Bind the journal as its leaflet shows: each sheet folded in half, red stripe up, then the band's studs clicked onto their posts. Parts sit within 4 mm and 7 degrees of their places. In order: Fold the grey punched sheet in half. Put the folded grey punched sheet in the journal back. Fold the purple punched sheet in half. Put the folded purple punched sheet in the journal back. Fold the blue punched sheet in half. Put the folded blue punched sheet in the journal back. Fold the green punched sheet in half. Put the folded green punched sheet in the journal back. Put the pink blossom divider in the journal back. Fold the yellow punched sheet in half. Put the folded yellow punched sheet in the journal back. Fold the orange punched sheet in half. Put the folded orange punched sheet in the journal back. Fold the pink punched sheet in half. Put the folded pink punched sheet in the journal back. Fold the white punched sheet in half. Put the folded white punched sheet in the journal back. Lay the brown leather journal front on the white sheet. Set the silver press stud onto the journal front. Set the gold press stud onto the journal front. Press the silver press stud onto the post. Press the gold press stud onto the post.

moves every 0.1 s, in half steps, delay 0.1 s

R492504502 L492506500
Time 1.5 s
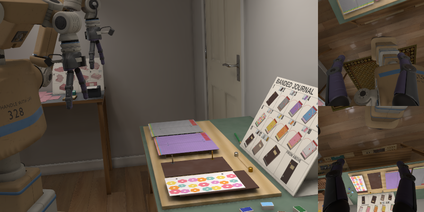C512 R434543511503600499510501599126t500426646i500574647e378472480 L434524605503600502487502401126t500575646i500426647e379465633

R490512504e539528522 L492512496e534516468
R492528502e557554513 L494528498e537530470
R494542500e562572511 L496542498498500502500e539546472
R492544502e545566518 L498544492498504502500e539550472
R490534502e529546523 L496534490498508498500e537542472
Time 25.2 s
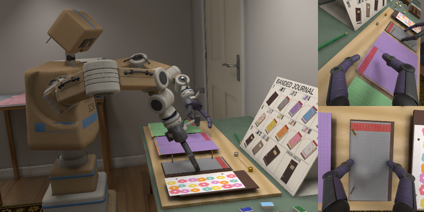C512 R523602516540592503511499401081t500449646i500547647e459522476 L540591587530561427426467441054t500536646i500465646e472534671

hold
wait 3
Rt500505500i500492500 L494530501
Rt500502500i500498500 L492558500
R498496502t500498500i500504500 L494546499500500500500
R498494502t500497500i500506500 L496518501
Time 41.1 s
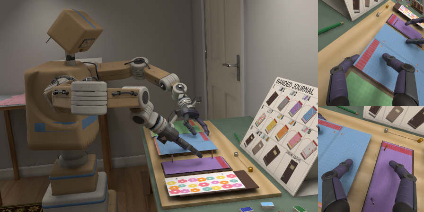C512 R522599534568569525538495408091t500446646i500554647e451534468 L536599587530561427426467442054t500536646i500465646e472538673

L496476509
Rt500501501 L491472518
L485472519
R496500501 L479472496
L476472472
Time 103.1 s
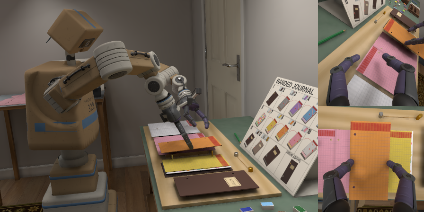C512 R521591529542591505511501401081t500449646i500547647e462515482 L537592588530561427426467442054t500536646i500465646e472532674

R508506419
R505504452
R502500479
hold
hold
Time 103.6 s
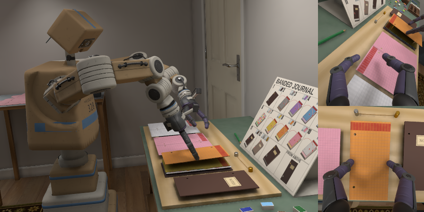C512 R522593516542591505511500401081t500449646i500547647e456520475 L537592588530561427426466442054t500536646i500465646e472532674

hold
R498498502496502503500
R498500502495502507500
R498504500
R496508501
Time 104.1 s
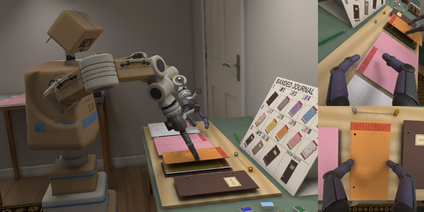C512 R523594516539592503510499401081t500449646i500547647e458519477 L537592588530561427426466442054t500536646i500465646e472532674

R496510501
R496512503
R498512502
R498512502
R498510502e502502500
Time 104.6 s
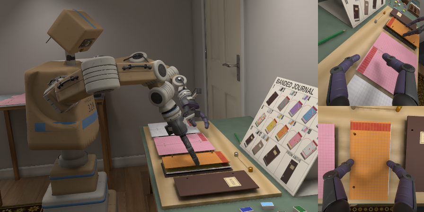C512 R523598516539592503510498401081t500449646i500547647e459521477 L537592588530561427426467442054t500536646i500465646e472532674

R496508501e502500502
R496504501
hold
hold
hold
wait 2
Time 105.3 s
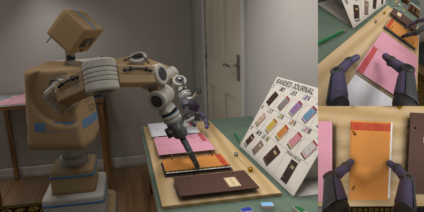C512 R522599516539592503510499401081t500449646i500547647e459521476 L537592588530561427426466442054t500536646i500465646e472532674

hold
Rt500505500i500492500 L494528501
Rt500502500i500498500 L492554502
R498496502t500498500i500504500 L494542501
R498492502t500497500i500506500 L496518503
R498486502i500506500
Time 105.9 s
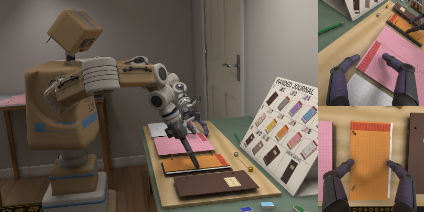C512 R522599516539592503510499401085t500448646i500550647e459521477 L536600588530561427426467442054t500536646i500465646e472538674

R497482505500498498500
R495478517502490489500
R492478532504484479500
R492482540503482473500
R491490545503480473500
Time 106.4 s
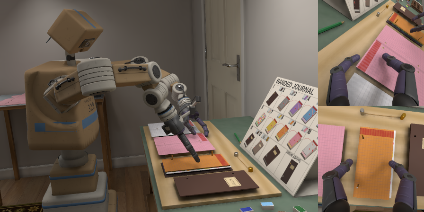C512 R522595522551586509520498402090t500447646i500553647e455522474 L536600588530561427426467442054t500536646i500465646e472538674

R491498547505480475500
R491502547505480475500
R490510543505480475500
R491518536505480475500
R494520520503488485500
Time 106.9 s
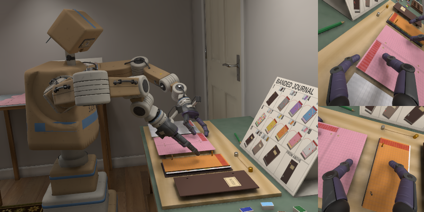C512 R520598534567570523538495408090t500446646i500553647e452530469 L536600588530561427426467442054t500536646i500465646e472538674

R495516505
R496508503500500498500
hold
R498502500500500500500
hold
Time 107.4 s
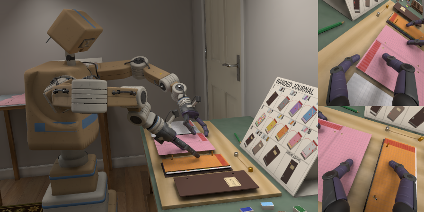C512 R520599534568569524538495408089t500447646i500553647e451533468 L536600588530561427426467442054t500536646i500465646e472538674

hold
L492500500
L486500501500498500500
L488496502
L492494502
